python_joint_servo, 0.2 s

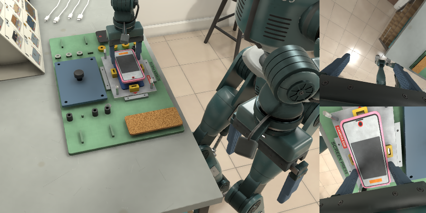R joints 90 80 -108 125 -101 76 155, 336 -335 63, 0 0 -100, 95 -31 0, 75. L joints 124 53 -109 83 -72 101 -152, 489 343 319, 0 0 -100, 0 -100 0, 110. Torso joints 382. Base. Camera 864 553 842, -44 -57 -70, -81 58 3
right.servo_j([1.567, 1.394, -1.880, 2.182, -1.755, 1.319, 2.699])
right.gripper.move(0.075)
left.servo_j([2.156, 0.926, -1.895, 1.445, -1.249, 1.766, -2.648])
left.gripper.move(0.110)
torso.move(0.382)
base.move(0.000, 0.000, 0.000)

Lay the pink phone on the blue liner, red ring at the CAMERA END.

right.servo_j([1.563, 1.394, -1.881, 2.178, -1.757, 1.311, 2.703])
right.gripper.move(0.065)
left.servo_j([2.156, 0.927, -1.895, 1.446, -1.250, 1.765, -2.648])
